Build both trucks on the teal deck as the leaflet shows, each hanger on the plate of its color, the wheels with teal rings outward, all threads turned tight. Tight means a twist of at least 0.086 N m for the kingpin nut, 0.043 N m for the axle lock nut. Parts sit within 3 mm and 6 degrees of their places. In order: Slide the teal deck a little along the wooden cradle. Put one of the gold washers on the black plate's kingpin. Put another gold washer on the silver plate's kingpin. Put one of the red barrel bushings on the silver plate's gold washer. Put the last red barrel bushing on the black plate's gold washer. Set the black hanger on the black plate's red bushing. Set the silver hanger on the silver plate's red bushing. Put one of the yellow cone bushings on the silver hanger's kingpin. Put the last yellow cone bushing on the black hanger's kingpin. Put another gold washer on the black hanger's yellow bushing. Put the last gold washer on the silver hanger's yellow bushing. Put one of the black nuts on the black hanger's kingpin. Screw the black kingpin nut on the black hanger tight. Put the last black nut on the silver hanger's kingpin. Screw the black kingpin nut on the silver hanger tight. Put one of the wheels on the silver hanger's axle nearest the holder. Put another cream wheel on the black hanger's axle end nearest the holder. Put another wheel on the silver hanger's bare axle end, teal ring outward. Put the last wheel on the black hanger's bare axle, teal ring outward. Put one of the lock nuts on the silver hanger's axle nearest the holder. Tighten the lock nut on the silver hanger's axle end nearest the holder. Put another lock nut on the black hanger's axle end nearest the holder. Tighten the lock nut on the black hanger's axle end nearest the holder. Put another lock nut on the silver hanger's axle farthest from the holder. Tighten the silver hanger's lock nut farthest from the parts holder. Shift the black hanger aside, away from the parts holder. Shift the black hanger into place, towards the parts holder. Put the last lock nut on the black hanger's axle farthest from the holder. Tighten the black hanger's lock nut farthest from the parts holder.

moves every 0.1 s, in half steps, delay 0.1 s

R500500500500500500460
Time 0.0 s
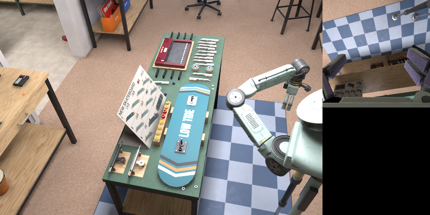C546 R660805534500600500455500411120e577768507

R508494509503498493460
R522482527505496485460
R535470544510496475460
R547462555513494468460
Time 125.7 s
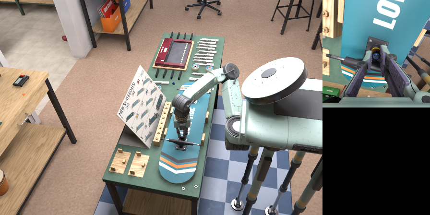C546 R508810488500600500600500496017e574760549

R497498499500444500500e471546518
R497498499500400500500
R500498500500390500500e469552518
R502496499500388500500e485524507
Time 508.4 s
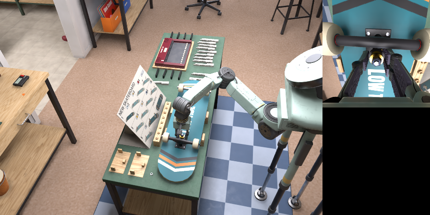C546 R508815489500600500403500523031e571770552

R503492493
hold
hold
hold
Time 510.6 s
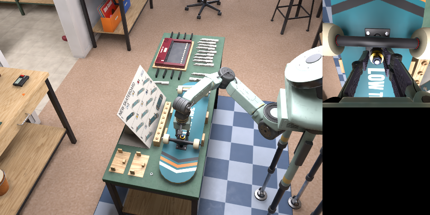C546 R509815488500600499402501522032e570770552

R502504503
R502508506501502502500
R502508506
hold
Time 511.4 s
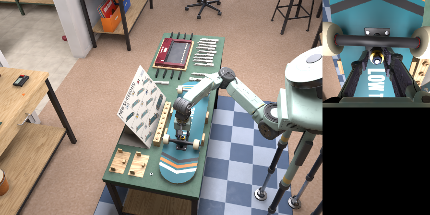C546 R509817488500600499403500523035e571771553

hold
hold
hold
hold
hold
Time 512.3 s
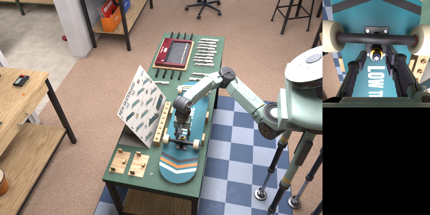C546 R509813488500600500403500523044e571769552

R466440514502488499500
R448444523500482500500
R447456524500482500500
R455468522501484502500
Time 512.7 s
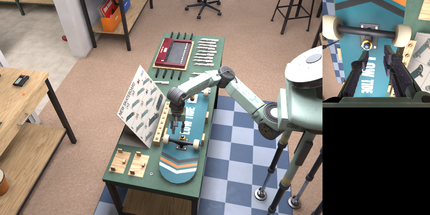C546 R501801492500600500401500514029e569765548

R474484512501490502500
hold
R499500503
hold
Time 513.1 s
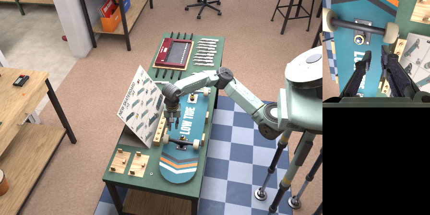C546 R497798494500600500400500508022e566764545

hold
B499503500
B498508500
B497515500
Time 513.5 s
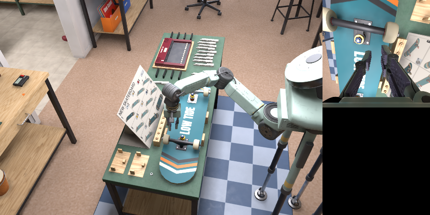C546 R497798494499600500400499508022e566764545

B496522500
B495527500
B493532500
B492536499
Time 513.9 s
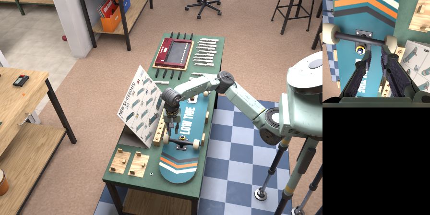C546 R496798484499600500400499508022e566764537

B492540499
B492541499
B491543500
B491544500
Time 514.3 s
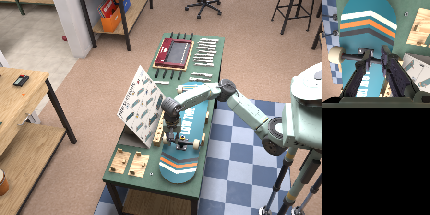C546 R496798468499600500400499508022e565764521

B491544500
B492541499
B492538499
B493536500
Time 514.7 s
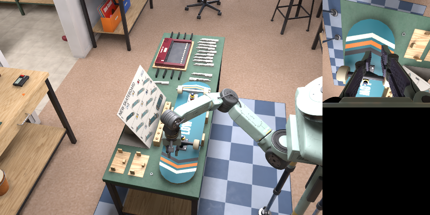C546 R495798450499600500400499508022e565764503

B493531500
B495526500
B496521500
R500500500 B497516500
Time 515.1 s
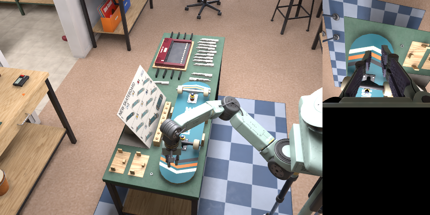C546 R495798437499600500400499508022e564764489

B498509500
hold
hold
hold
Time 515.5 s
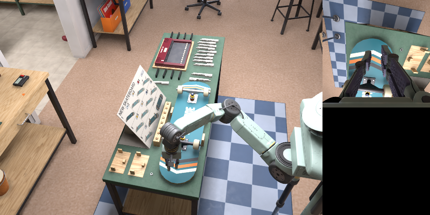C546 R494798433499600500400499508022e564764485

hold
hold
R477510508500494500500
R450522518500490500500
R423536525500484500500
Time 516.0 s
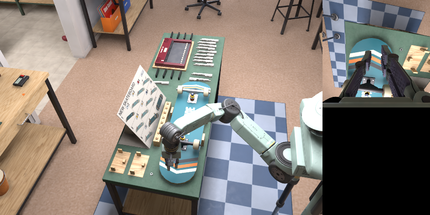C546 R493798434499600500400499507022e563764484

R409542529500480500500
R406546531500478500500
R409554532501476502500
R428570532501474502500
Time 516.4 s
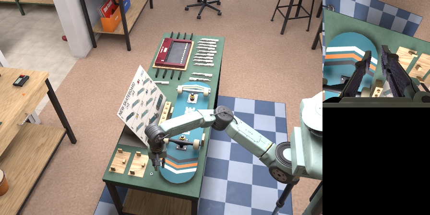C546 R476806440501600499400501494022e554770477

R452586528501472502500
R482584521501476502500
R506568510501484502500
R512538504499492503500
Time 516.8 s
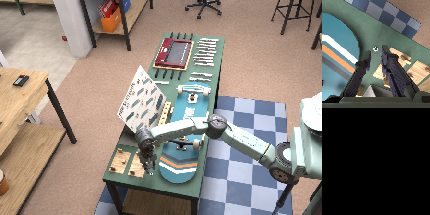C546 R465822445501600500403501476022e549778473

R506512501
hold
hold
R495522503
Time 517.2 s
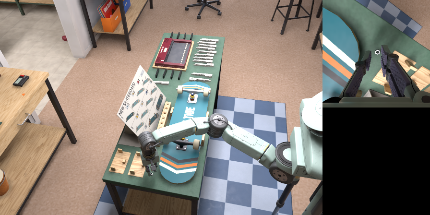C546 R467827446500600500404500473022e550781477

R492542505502500499500
R493552504
R496546500
R500528500
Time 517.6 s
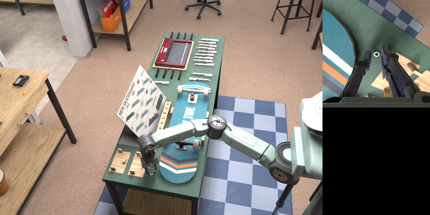C546 R465834447500600500404501473022e550784477

hold
hold
hold
R500500500500498500478
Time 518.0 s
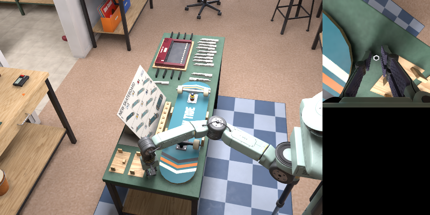C546 R465837447500600500404500473022e550786477

hold
R500500500500500500500
hold
hold
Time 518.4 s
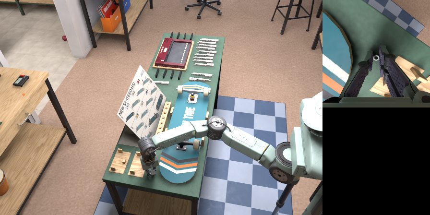C546 R465837447500600500404500472013e550786477

hold
hold
hold
R500478500
R500456500
